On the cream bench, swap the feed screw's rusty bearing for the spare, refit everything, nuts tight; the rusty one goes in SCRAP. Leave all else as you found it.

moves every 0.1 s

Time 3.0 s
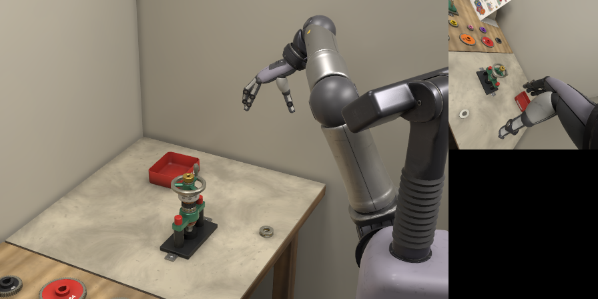C529 R526676609500600500401500513081t513490603i518589604m503590605r489590602e550638536

R500499499
R499500499
R495501500502499500500
R488504502505496500500e499501499
R479508505510493500500e498501499
R469512507514491500500e497501498
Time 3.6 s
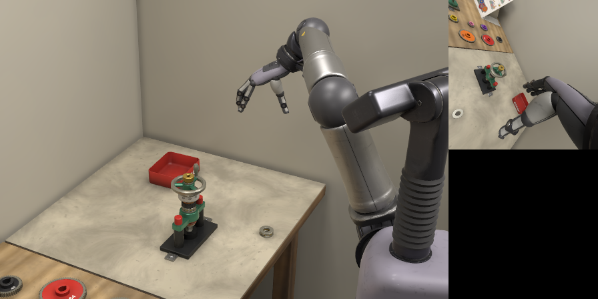C529 R522678611500600507400499508081t513490603i518589604m503590605r489590602e549638536

R458515508518488500500e496502497
R448517507522486500500e494502496
R438518504525484501500e494503495
R430519500528482501500e493503494
R424520493531481501500e492504493
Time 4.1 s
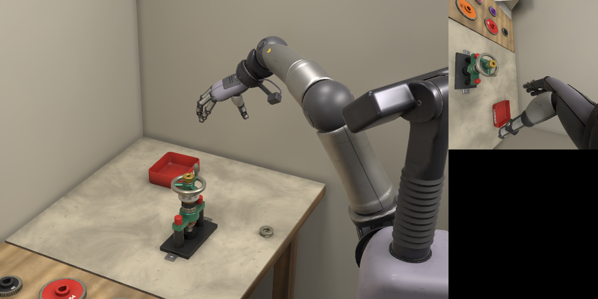C529 R498685615495592539401500486081t513490603i518589604m503590605r489590602e547640534

R419519485534480501500e492504491
R416518474535480502500e492504490
R416516464536480502500e492504489
R419514453537482502500e493504489
R425512443537484502500e494504488
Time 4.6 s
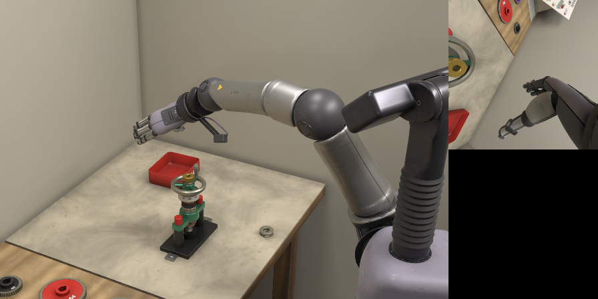C529 R462692604478562575408513462081t513490603i518589604m503590605r489590602e543642530

R434508434536486502500e494504488
R444504431533490502500e494504489
R455499433529495503500e494504492
R466495438525500504500e493504496
R476492445520505505500e493505499
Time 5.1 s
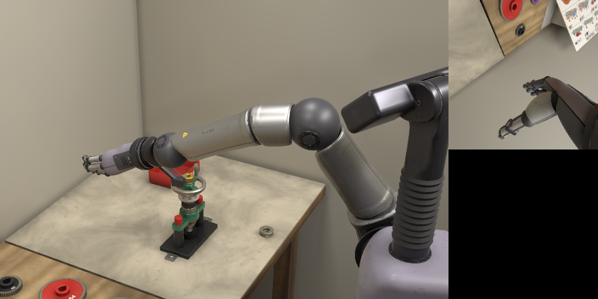C529 R441692578468524592412528462081t513490603i518589604m503590605r489590602e540644525

R486491452515509505500e493505499
R495492457511511503500e493505499
R502494462509511501500e494505498
R507496466507511499500e495504499
R510497471505510498500e495504499
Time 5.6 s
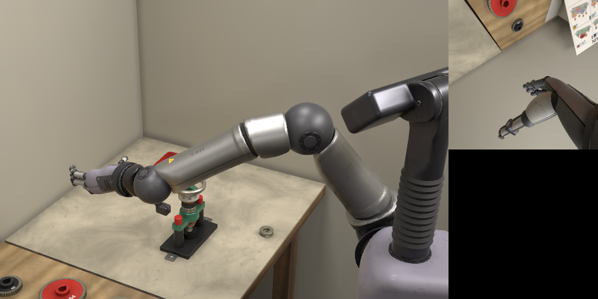C529 R440689561482509598407530480081t513490603i518589604m503590605r489590602e537646525

R511498475504509497500e496503499
R510498480503508497500e497503499
R508499485e497502499
R505499491501504499500
hold
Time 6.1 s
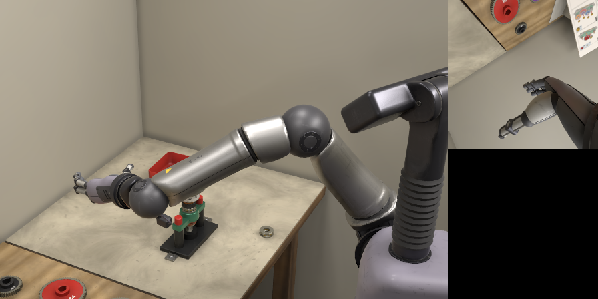C529 R443689555491506599406533490081t513490603i518589604m503590605r489590602e536647524

hold
R501499499500500500500
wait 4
R501499499
R501498499
hold
hold
R501499499
hold
hold
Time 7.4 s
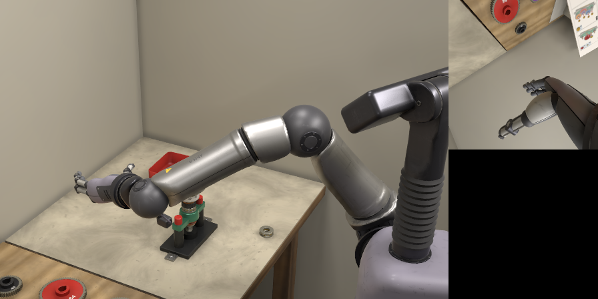C529 R444688554492506599406533490081t513490603i518589604m503590605r489590602e536647524

B500500498
B503500488
B507499471
B511498455
B514498443
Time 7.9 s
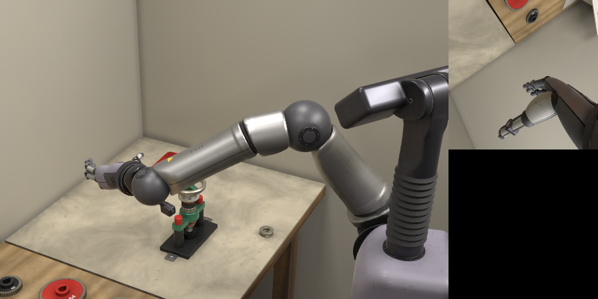C529 R448688570502506600406533500081t513490603i518589604m503590605r489590602e536647529

B515498437
B515497436
B514497440
B512498450
B508499465
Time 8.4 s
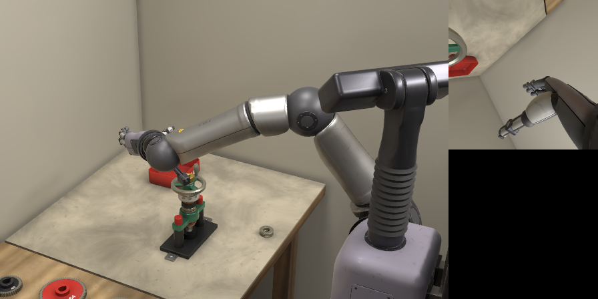C529 R461689602523506597408533520081t513490603i518589604m503590605r489590602e540647543

B504500483
hold
hold
hold
hold
hold
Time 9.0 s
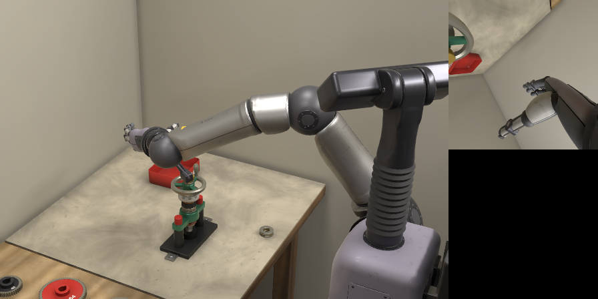C529 R463688604525506597408533522081t513490603i518589604m503590605r489590602e540647545

hold
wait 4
R501500499500501501500
R504502499500505502500
R510506499501512505500e493506502
R517511498502521509500e488511504
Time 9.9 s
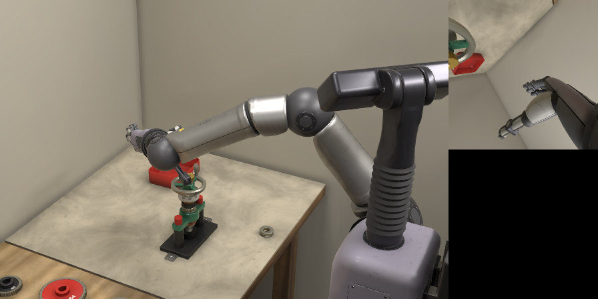C529 R465690604532507594409530529081t513490603i518589604m503590605r489590602e539647545

R524515495503528512500e484515506
R529517490505532514500e481518506
R532516485508534514500e480520505
R532515481510533513500e481520504
R529512481510529511500e484519504
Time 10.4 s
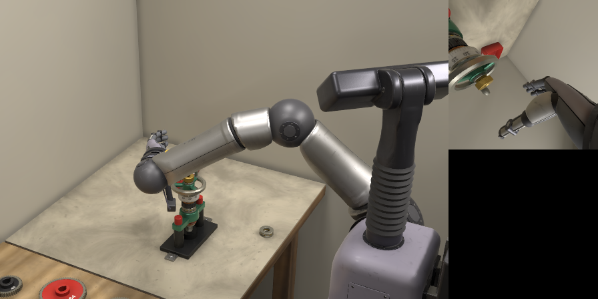C529 R478697598569509572428509569081t513490603i518589604m503590605r489590602e532654547

R522508483509522508500e488515503
R514505488506514505500
hold
hold
hold
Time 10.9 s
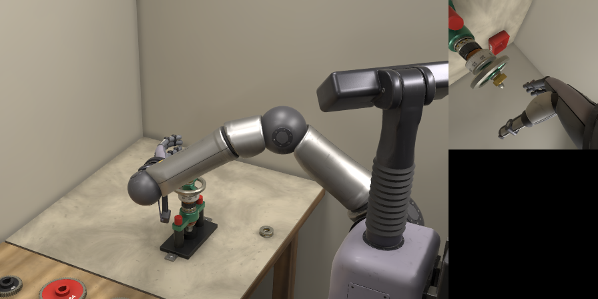C529 R483699594579509560440500580081t513490603i518589604m503590605r489590602e529658548

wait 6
R502509500t500505501i500495501m500494500r500494500
R503520501t500512501i500488501m500488500r500488500
R504528502i500487501m500488500r500488500
R504530502t500512500i500489500m500488500r500488500
R503527501t500511500i500489500m500488500r500488500
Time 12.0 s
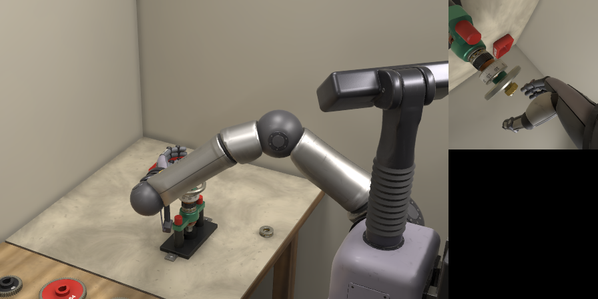C529 R484706595579509560440500580062t513502604i518575606m503577605r490577602e527661548

R503522501t500507500i500497500m500498500r500494500e494510505
R502514500t501523497i500488499m500493499r500495500e496507505
Rt500503500i500498500m500499500
Rt501521496i500487498m500491499
Rt500492501i500503500m500499500
